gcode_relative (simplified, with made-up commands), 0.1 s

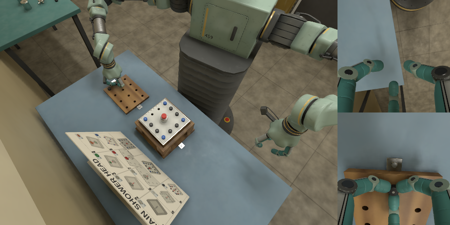R 371 -403 13, 0 0 -100, -74 67 0, 11, tips 0 -14 132, 11 6 132, -12 7 132. L 370 344 170, 0 0 -100, -100 -7 0, 39, tips 0 27 146, 24 -14 147, -24 -14 147. Base. Camera 744 160 818, -40 -26 -88, -52 85 -1

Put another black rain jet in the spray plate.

T1 G91 G1 X0.9 Y0.3 Z5.1 A0.0 B0.0 C0.0 S0.0
T2 G91 G1 X0.0 Y0.0 Z0.0 A0.0 B0.0 C0.0 S39.9
